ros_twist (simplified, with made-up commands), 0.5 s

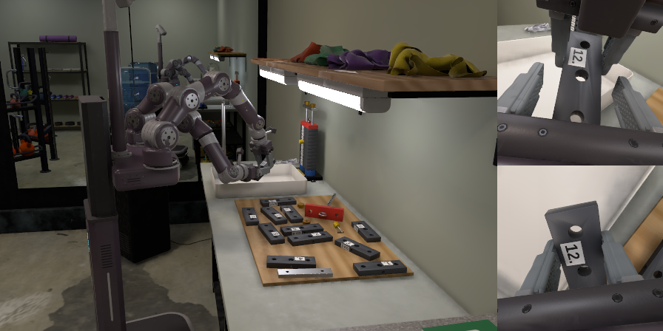R 580 19 150, 33 22 -92, 50 -87 -3, 50. L 538 -3 140, 86 50 -10, 50 -86 -2, 84. Base. Camera -260 -1709 662, 39 88 -26, 92 -40 0

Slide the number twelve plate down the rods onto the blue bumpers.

right_twist: {linear: {x: 0.000, y: 0.000, z: 0.000}, angular: {x: 0.00, y: 0.00, z: 0.00}}
right_gripper: {position: 0.040}
left_twist: {linear: {x: 0.006, y: 0.001, z: -0.001}, angular: {x: -0.01, y: 0.00, z: -0.02}}
left_gripper: {position: 0.044}
cmd_vel: {linear: {x: 0.000, y: 0.000}, angular: {z: 0.000}}
